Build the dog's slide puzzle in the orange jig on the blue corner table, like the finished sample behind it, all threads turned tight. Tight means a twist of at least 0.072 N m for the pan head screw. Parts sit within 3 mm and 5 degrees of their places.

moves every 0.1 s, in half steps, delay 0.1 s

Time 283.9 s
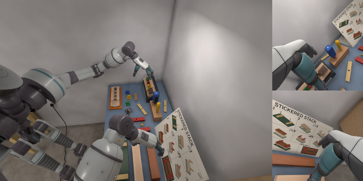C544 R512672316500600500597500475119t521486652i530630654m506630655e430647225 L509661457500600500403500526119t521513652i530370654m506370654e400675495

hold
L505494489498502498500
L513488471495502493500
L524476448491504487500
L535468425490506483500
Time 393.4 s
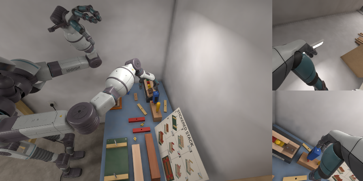C544 R520669432499600499599501510090t521502653i533613654m510613654e440621328 L448552403576554463458584535119t521514652i530370654m506370654e402642492

hold
hold
hold
hold
hold
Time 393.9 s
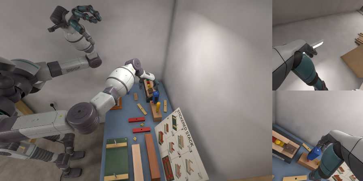C544 R520669432499600499599501510090t521502653i533613654m510613654e440621328 L447552403576554463458584535119t521514652i530370654m506370654e402642492

done
